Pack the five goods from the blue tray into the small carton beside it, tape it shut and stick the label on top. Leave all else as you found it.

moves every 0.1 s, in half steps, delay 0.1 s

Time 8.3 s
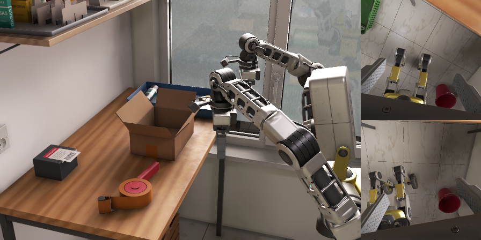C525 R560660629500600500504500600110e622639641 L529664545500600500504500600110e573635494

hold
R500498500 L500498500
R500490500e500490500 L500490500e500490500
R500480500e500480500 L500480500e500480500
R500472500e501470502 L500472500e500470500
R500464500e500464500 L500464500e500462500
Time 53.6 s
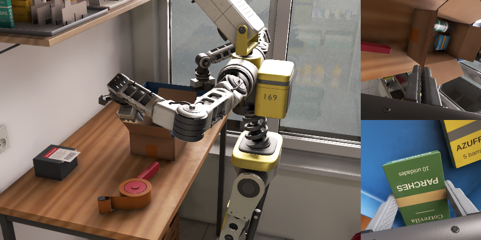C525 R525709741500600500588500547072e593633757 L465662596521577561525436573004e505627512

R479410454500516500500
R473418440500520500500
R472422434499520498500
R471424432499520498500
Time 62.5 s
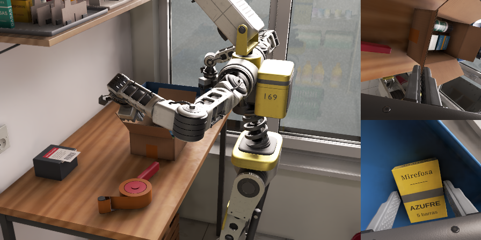C525 R535718766500600500581500559071e601636754 L465662596521577561525436573004e505627512

hold
R500500500500500500496
hold
R500500500500500500496
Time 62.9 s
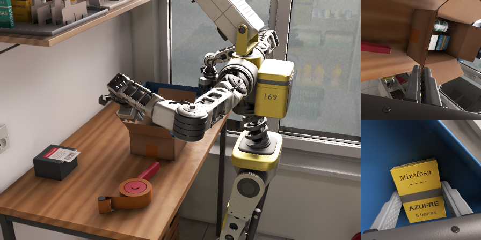C525 R535718766500600500581500559063e601636754 L465662596521577561525436573004e505627512

hold
R500500500500500500496
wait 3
R500478500
R498452496
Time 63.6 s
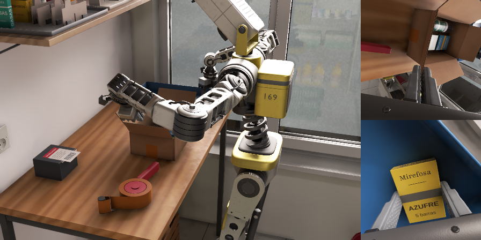C525 R535718766500600500581500559061e601636754 L465662596521577561525436573004e505627512

R490430478500506500500
R482422455500512500500
R472428434500516500500
R466438421499520498500
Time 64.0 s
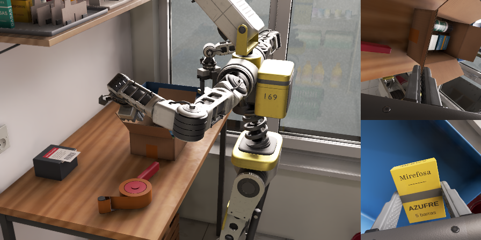C525 R533703760499600500584500554061e604636752 L465662596521577561525436573004e505627512

R464442415499520498500
R464444415500520500500
R465444413498522501500
R463444414498522501500
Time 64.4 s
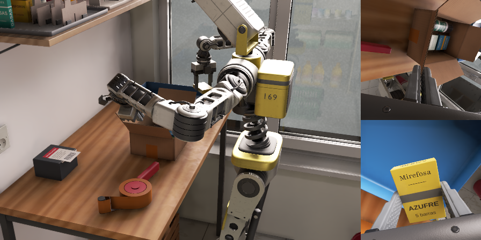C525 R525691742500600501591500541061e597633755 L465662596521577561525436573004e505627512

R464444415500522500500
R466444415499522498500
R465444413497522499500
R462448412498522501500e411448499
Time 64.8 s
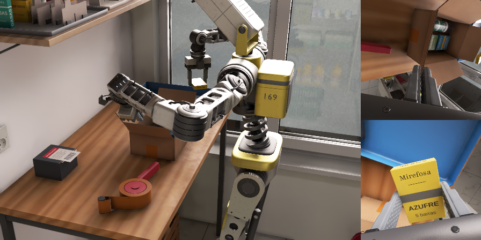C525 R518678724500600500597499526061e583628758 L465662596521577561525436573004e505627512

R460458408498522501500e405444490
R460468406500524500500
R460484402500524500500
R460498402498522501500
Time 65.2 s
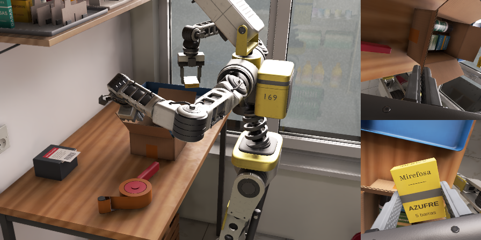C525 R509670704500600501600500510061e562617757 L465662596521577561525436573004e505627512

R458510403498520501500
R458520403498522501500e397472443
R458528403498522501500e400482435
R459534405498520501500e405496431
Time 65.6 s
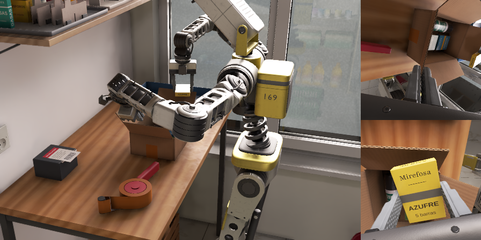C525 R501673683500600500600500494061e539610747 L465662596521577561525436573004e505627512

R460540406498518501500e411504426
R460542408501520502500
R460540408501520502500
R460538413498518501500
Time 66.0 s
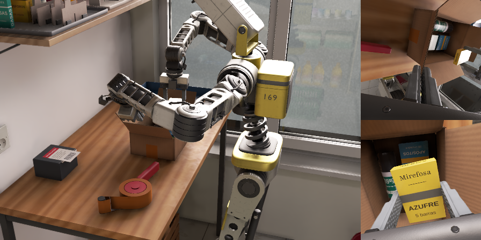C525 R492681663501600501598500480061e519610730 L465662596521577561525436573004e505627512

R467532427498516501500
R476524447499512503500
R486512474
R495504494
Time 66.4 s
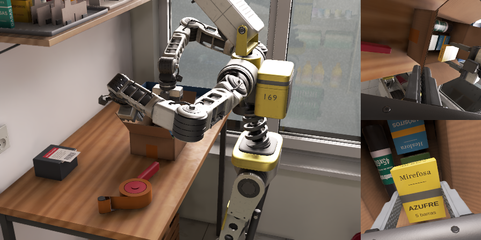C525 R486687648500600500595500470061e508614716 L465662596521577561525436573004e505627512

hold
hold
hold
hold
R500516500
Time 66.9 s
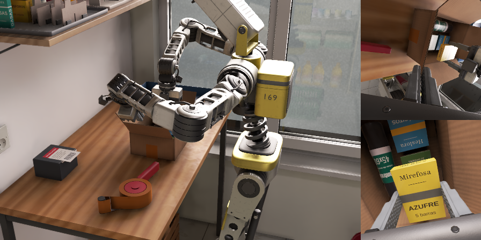C525 R486688648499600500595500470061e508614715 L465662596521577561525436573004e505627512

R500534500
R500558500
R497572499
R500574500
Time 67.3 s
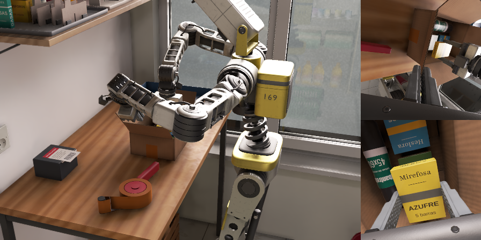C525 R486697648500600500595500470061e507618714 L465662596521577561525436573004e505627512

R500566500500502500500
R500550500
R500532500500500500510
R500516500
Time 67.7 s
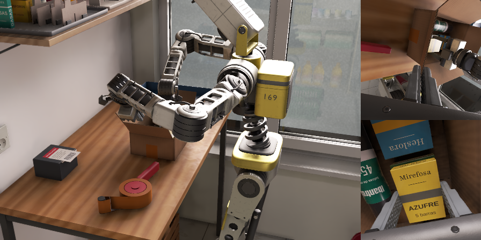C525 R486709648500600500595500469061e505626712 L465662596521577561525436573004e505627512

hold
hold
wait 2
R500474500e502478499
R500446500
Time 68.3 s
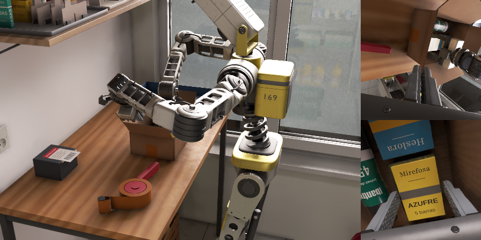C525 R486711648500600500595500470071e504627712 L465662596521577561525436573004e505627512

R500418504
R499404516
R497412547500498500500
R494434578500494500500
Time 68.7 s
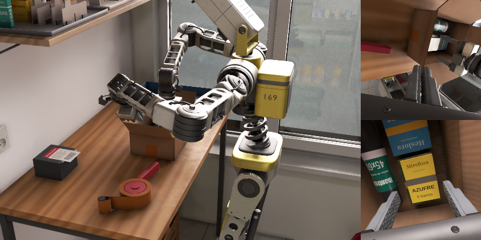C525 R486695650500600500595500470071e507618715 L465662596521577561525436573004e505627512

R492452598499494498500
R493462604499494498500
R493466606502494499500
R492468607502494499500e563492561
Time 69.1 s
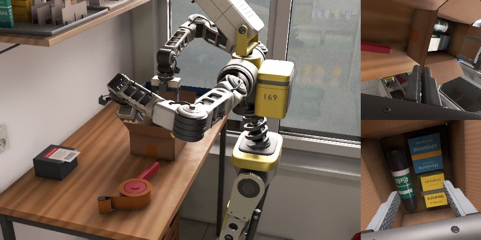C525 R484683669500600499596500473071e519613731 L465662596521577561525436573004e505627512

R492468607500494500500e564494554
R492468609500494500500e567496551
R491474610502494499500
R491486610502494499500
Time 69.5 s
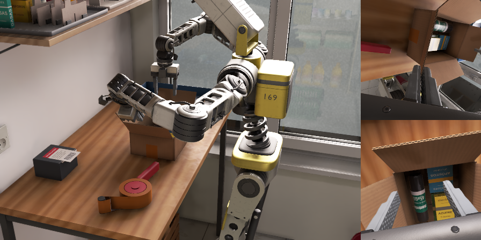C525 R483676692500600499598500478071e533612744 L465662596521577561525436573004e505627512

R491500610502494499500
R491514612500494500497
R492528609501494502500
R493540604501494502500
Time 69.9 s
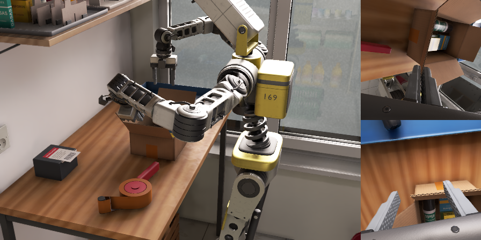C525 R481675715500600499598500482070e544616751 L465662596521577561525436573004e505627512

R492544603502494499500e521520512
R492546603502494499500e515518509
R492546603501494502500e510520507
R494546602500494500497
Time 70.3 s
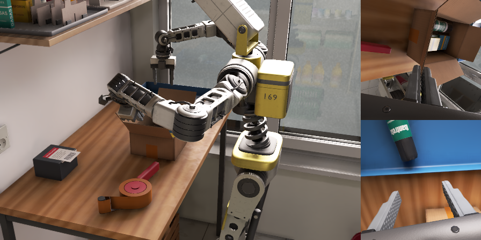C525 R479684738500600500599500487068e549621754 L465662596521577561525436573004e505627512

R492544603500494500500
R492544598503494501500
R493538580503496501500
R493526558
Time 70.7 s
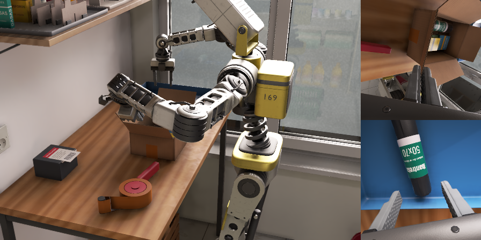C525 R478694760500600499600500491065e548626754 L465662596521577561525436573004e505628512

R494514531501498502500
R498504510
hold
hold
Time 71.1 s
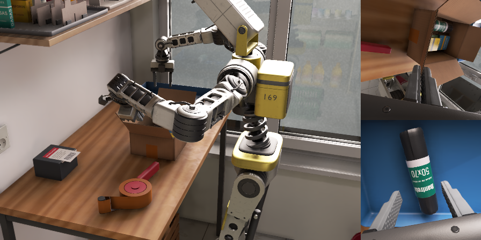C525 R477698768500600500600500492065e546628754 L465662596521577561525436573004e505628512

R500520500
R500544500500502500500
R499566498
R499572498500502500500
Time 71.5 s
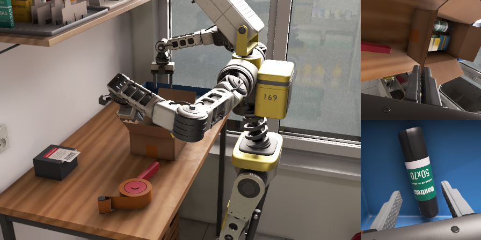C525 R477702768500600500600500492065e546630754 L465662596521577561525436573004e505628512

R499564498
R500546500
R500524500
R500508500
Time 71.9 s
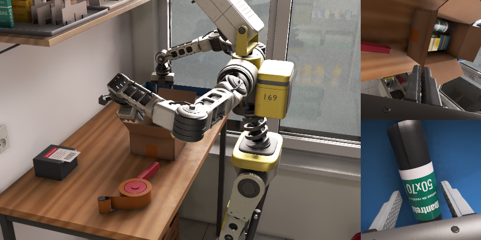C525 R477715767500600500600500491065e543636752 L465662596521577561525436573004e505628512

hold
R500500500500500500462
hold
hold
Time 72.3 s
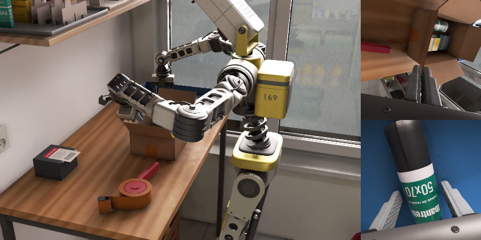C525 R477716767500600500600500491058e543636752 L465662596521577561525436573004e505628512

hold
hold
hold
hold
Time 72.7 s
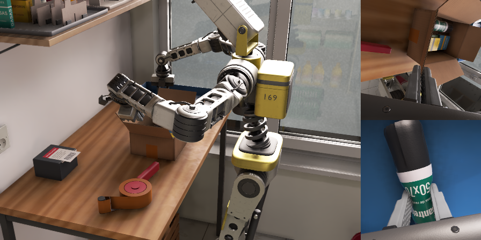C525 R477717767500600500600500491029e543636752 L465662596521577561525436573004e505628512

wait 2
R500478500
R499452498
R498426486500502500500e514460507 Le498500501
R499412468500504500500e516450506
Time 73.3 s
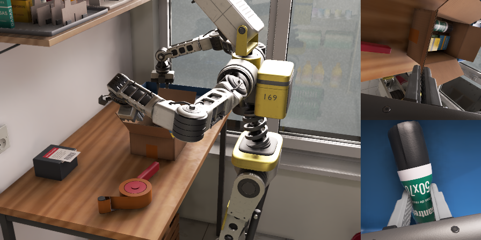C525 R477710767500600500600500491029e544634753 L465662596521577561525436573004e505628512

R498408448500504500500e518454505
R498414437500504500500
R497418431501506502500
R496418429501506502500
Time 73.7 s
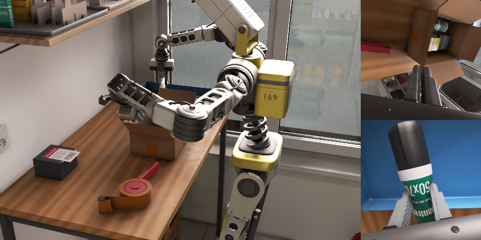C525 R476691756499600500599501488029e548625754 L465662596521577561525436573004e505627512

R496418429
R496420427498504501500
R495430421498506501500
R496442414501506502500
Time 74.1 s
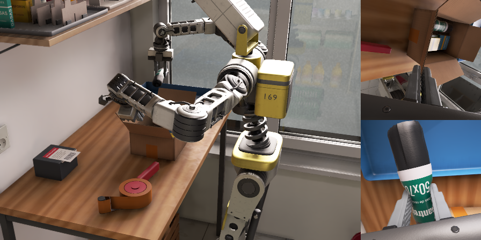C525 R475674740497600501599503484029e548618753 L465662596521577561525436573004e505627512

R496462403501506502500e476470482
R495480397500506500500e469476479
R494492395498506501500e462480475
R494498395499506503500
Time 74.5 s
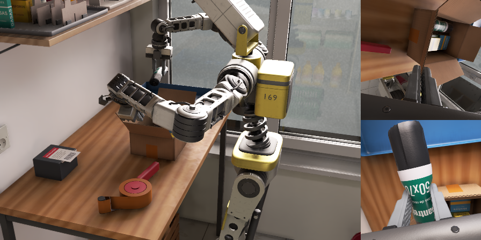C525 R474667719497600501598504479029e543612750 L465662596521577561525436573004e505628512

R496500394
R495502392498504501500
R493508393499506503500
R494518395501506502500
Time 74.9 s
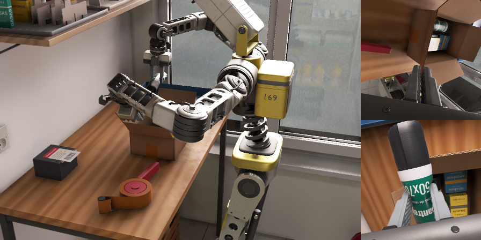C525 R473667697495600501597505476029e533609743 L465662596521577561525436573004e505628512

R497532401501506502500e444494449
R496544405e446502448
R495554412498504501500e447512447
R495558417499504503500
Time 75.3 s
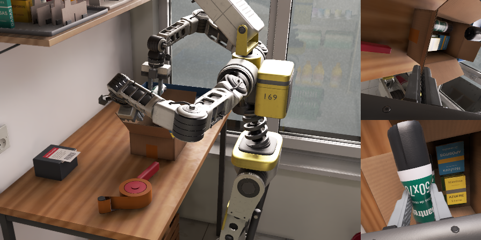C525 R473675676494600502596506472029e521608732 L465662596521577561525436573004e505627512

R495548432499504503500
R497534451
R500518476
R501506493
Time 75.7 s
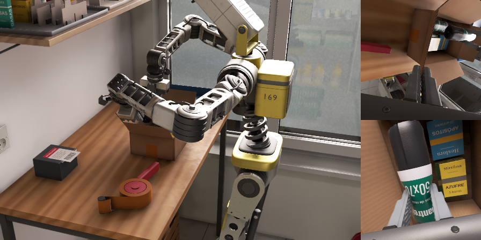C525 R472684663493600502595507470029e512612722 L465662596521577561525436573004e505628512

hold
hold
hold
hold
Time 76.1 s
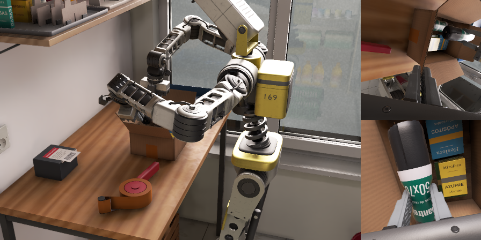C525 R472685662493600502595507470029e512613721 L465662596521577561525436573004e505628512

hold
hold
hold
hold
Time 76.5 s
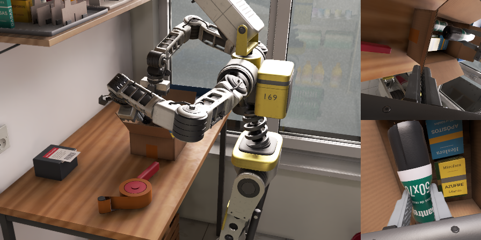C525 R472685662493600502595507470029e512613721 L465662596521577561525436573004e505628512

hold
hold
hold
hold
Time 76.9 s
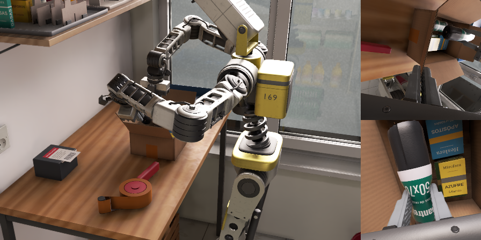C525 R472685662493600502595507470029e512613721 L465662596521577561525436573004e505628512

hold
hold
R500522500
R500546500
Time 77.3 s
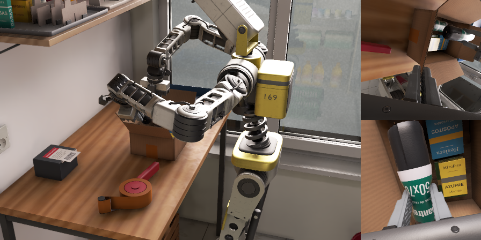C525 R472685662493600502595507470029e512613721 L465662596521577561525436573004e505628512

R500570500
R500580500
R500570500
R500546500500500500524
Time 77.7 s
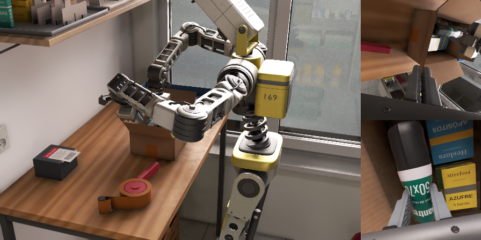C525 R472700662494600502595507470029e509620721 L465662596521577561525436573004e505628512

R500522500
hold
hold
hold
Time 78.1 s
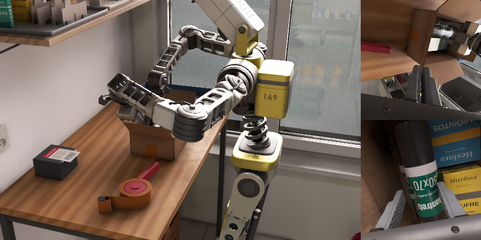C525 R472704662494600502595507470053e509623720 L465662596521577561525436573004e505628512

hold
hold
hold
hold
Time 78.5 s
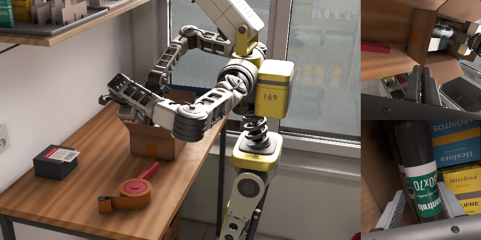C525 R472704662494600502595507470053e509623720 L465662596521577561525436573004e505628512

hold
hold
hold
hold
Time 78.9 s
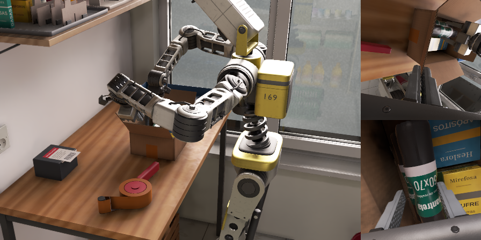C525 R472704662493600502595507470053e509623720 L465662596521577561525436573004e505628512

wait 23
R500476500
R503448501
R505424511497488503500e521456521
R504416524494472505500e537454543
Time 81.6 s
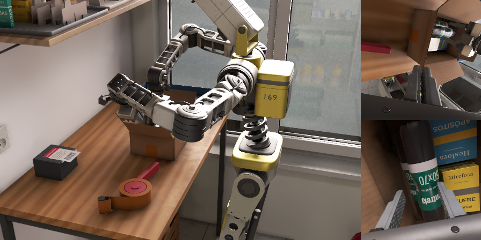C525 R472699662493600502595507470052e509620721 L465662596521577561525436573004e505628512

R503426540488458508500
R503444549487448510500
R501454556485442511500
R501456556485440511495
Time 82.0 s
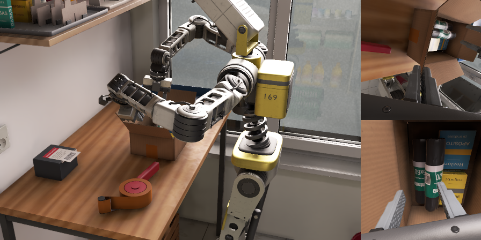C525 R473684670488599492599512497052e519614733 L465662596521577561525436573004e505627512

R503458556485440511500
R503460556486440513493
R503466556487442515500
R503472556488442517493
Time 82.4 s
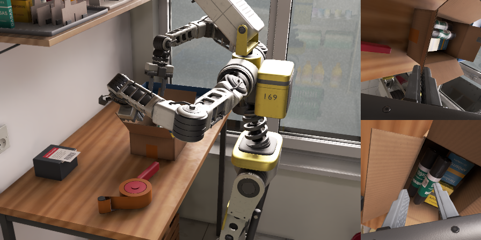C525 R473674682487596475590522537040e533618745 L465662596521577561525436573004e505627512

R502478558487442519500
R502484558488442521489
R502492558487444524500e543524522
R503500556486446526487e539522518
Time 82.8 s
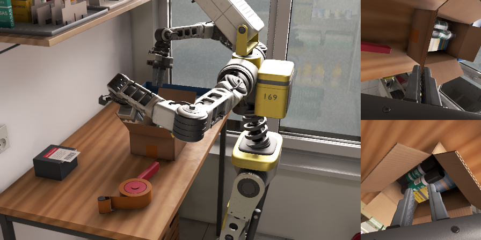C525 R474669694487591460563538567022e543624752 L465662596521577561525436573004e505627512

R504506553487450525500
R504506547489454525500
R500502535491466519500
R500504524494478511500
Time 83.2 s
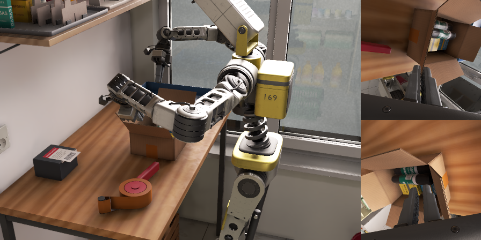C525 R475670706488584447527554580009e550629755 L465662596521577561525436573004e505628512

R500502511498488505500
R502500504499496503503
R500500500501500502503
R500500500500500500495
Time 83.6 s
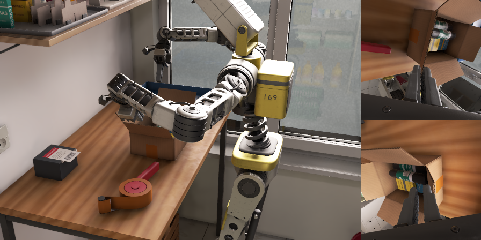C525 R475670709489582443515558580012e551630756 L465662596521577561525436573004e505628512

hold
hold
hold
B495500496
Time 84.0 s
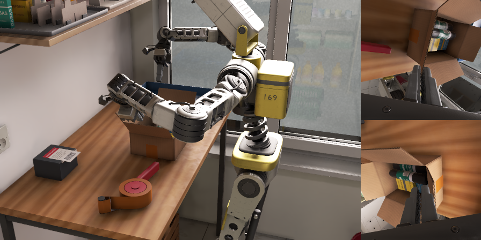C525 R475670709489582443515558580004e551630756 L465662596521577561525436573004e505628512

B483500486
B467501474
B457501465
R506498499 L504498500 B455501464
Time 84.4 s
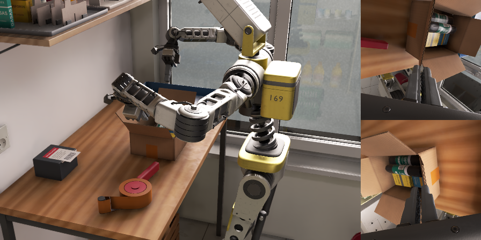C525 R488670711486582444520558579004e563630754 L472662598524577559528436571004e507628513

B464501471
B481501485
R493502500 L496502498
hold
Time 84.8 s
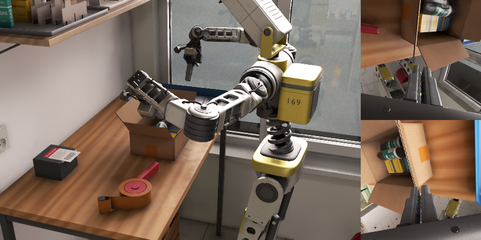C525 R507670711482582445525558578004e588630748 L483662600528577558534436569004e512628513

hold
hold
hold
R500500500
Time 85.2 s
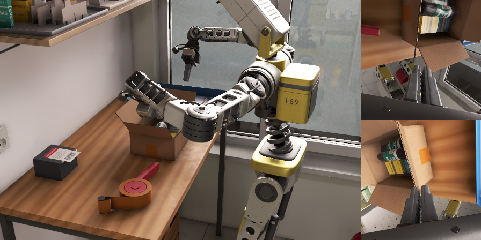C525 R505670711482582445525558578004e586630749 L482662600528577558533436569004e512628513

hold
hold
R501520495 L488516503500496500500
R502542487 L472536508500490500500
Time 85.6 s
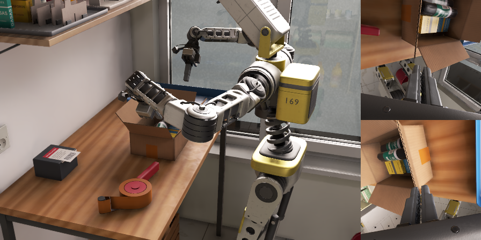C525 R505670711482582445525558578004e586630749 L481662600528577558533436569004e512628513

R496554474 L462554514500486500500
R490550461 L460562519500484500500
R485534453503500498500 L471564525500486500500
R483516449506500499500 L485556533501490502500
